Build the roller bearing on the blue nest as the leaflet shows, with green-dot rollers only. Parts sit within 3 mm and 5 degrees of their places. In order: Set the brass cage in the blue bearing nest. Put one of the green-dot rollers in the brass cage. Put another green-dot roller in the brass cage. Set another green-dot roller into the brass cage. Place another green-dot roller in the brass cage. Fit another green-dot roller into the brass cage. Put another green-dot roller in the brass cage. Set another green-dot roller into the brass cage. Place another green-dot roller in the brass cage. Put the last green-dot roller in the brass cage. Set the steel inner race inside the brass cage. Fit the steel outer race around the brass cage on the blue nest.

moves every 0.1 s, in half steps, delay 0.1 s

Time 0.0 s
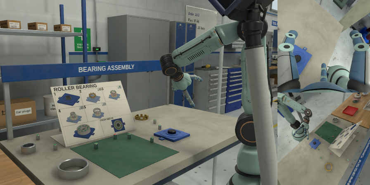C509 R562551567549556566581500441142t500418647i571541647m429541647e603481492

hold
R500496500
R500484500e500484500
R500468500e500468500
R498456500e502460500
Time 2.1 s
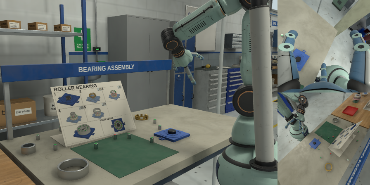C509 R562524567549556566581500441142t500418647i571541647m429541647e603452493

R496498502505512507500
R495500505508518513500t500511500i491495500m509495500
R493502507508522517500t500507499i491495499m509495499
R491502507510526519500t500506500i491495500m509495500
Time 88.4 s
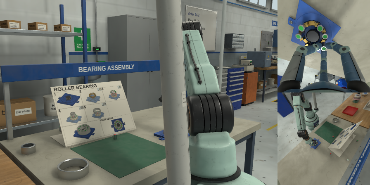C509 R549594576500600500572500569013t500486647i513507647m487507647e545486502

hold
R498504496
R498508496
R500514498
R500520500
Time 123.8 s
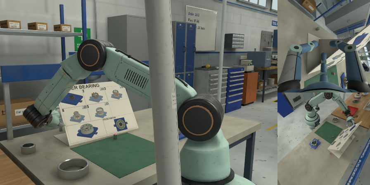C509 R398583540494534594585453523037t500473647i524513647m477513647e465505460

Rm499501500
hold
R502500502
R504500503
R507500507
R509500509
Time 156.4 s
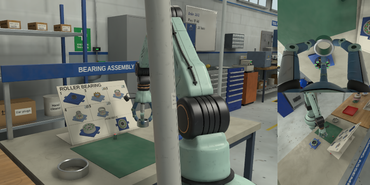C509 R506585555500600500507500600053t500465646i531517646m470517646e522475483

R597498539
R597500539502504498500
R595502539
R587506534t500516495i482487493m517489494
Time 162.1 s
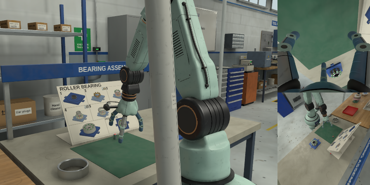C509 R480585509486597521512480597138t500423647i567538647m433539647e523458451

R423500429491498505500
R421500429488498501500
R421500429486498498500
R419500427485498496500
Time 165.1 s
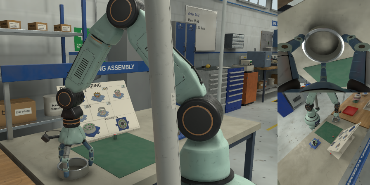C509 R438603468500600500511500599105t500438648i552529647m448529647e490473451

R520416520
R543430543
R564458563498500500500
R573478574
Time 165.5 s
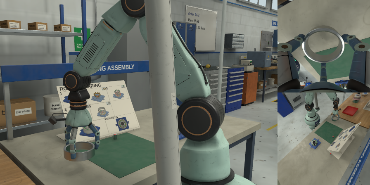C509 R447588477499600499510501599105t500438648i552529647m448529647e504464450

R577488575
R577494573
R577498575
R578498577
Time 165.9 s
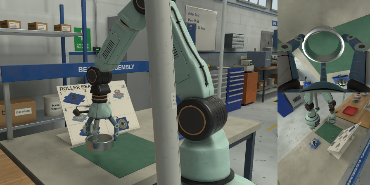C509 R464587493499600499510501599105t500438648i553529647m448529647e512462455

R578498577
R577498575
R577498575
R580496577
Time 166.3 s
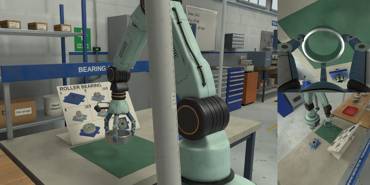C509 R481587510499600499510501599105t500438648i552529647m448529647e517463461

R578496577
R577498575
R578498577
R578498577
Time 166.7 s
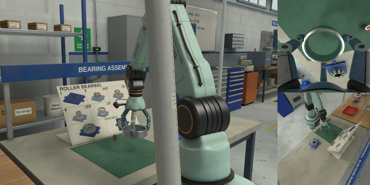C509 R498587527499600499510501599105t500438648i552529647m448529647e522465469

R577498575
R577498575
R577498575
R578498577
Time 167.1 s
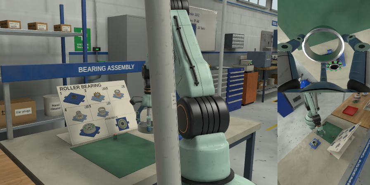C509 R513587542499600499510501599105t500438648i553529647m448529647e526468476

R577498575
R577498575
R575500574502502500500
R569504568
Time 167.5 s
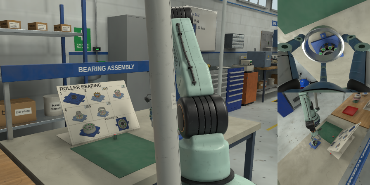C509 R530587559500600499511501599105t500438648i553529647m448529647e532475486

R559508557
R539514538502500498500
R518518518
R505510505
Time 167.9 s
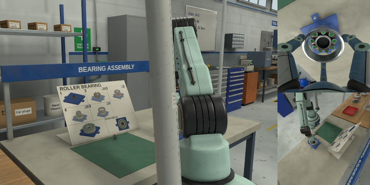C509 R542591570500600499511501599105t500438648i552529647m448529647e538484496

hold
hold
hold
hold
R500500496
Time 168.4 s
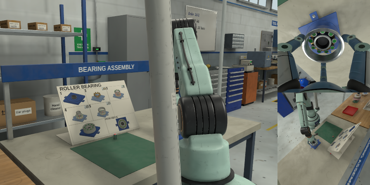C509 R542592570500600499511501599105t500438648i552529647m448529647e538484496

R501502494
hold
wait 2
R500498498
Ri468485496m530483495
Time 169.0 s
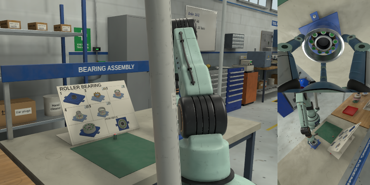C509 R542593570500600499511501599105t500438648i552529647m448529647e538484496

R502500500
R502502500
R500504500
R500506500
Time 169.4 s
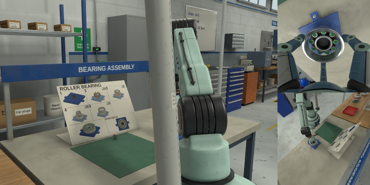C509 R542594570500600499511501599105t500438648i552529647m448528647e538484497

R500508498
R500510498
R500512500
R500514500
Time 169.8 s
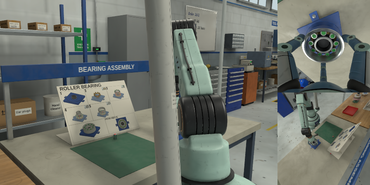C509 R542596570500600499511501599105t500438648i552529647m448528647e538485497

R500512498
R500510498
R500506500
R500502500
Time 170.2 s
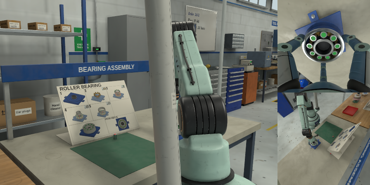C509 R542600570500600499511501599105t500438648i552529647m448528647e538487499

hold
Ri469484496m531484495
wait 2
R500502500t500510501i484492500m516492500
Rt500501500i499500500m500499500
Rt500498500i502501500m498501500
Rt500496500i503502500m497502500
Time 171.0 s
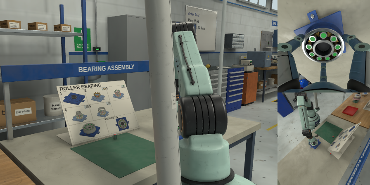C509 R542600570500600499511500599108t500436648i553530647m446529647e538487499

Rt500491499i509505500m492506500
Rt500486499i514509500m486509500
Rt500490499i510507499m489508499
Ri505504499m495504499
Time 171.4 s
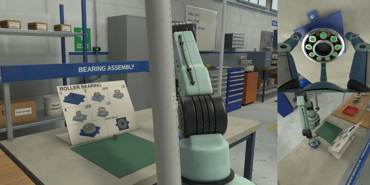C509 R542601570500600499511501599137t500423647i566538647m434537647e538487499

hold
Rt500501500
R500498500t500497500i503502500m497502500
R500490500t500495500i504503500m495503500
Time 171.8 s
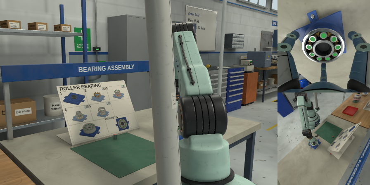C509 R542601570500600499511501599139t500422647i567539646m433538646e538487499

R500480500t500496500i504502500
R500462500502500500500
R500446500
R500432496510500501500
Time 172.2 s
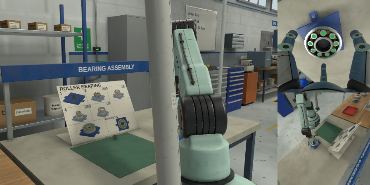C509 R542593570500600500511500599142t500418647i571541646m429541646e538483496

R500422496518500500500
R501418492526500499500
R501418488532500500500
R500420484534500500500
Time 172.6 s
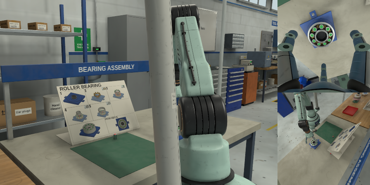C509 R542577569500599516511484598142t500418647i571541646m429541646e538474486

R500426484536500500500
R500440484536500500500
R500452484534500500500
R500468486528500499500
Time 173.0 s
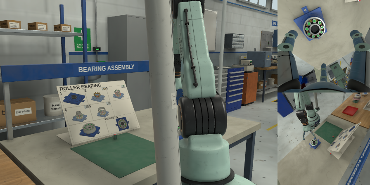C509 R542561566499589545511455589142t500418647i571541646m429541646e537460463

R501480490522500499500
R500490496512500501500
R500498500504500500500
hold
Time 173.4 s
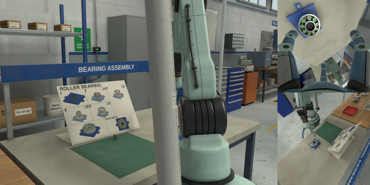C509 R542558565500584555511446583142t500418647i571541646m429541646e537458458

hold
hold
hold
hold
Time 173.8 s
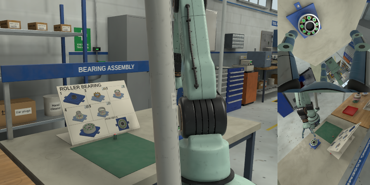C509 R542558565500584555511446583142t500418647i571541646m429541646e536458458

hold
hold
hold
hold
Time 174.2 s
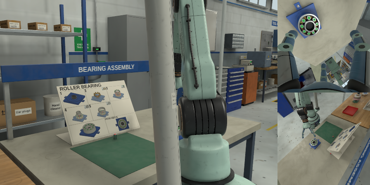C509 R542558565500584555511446583142t500418647i571541646m429541646e536458458

done
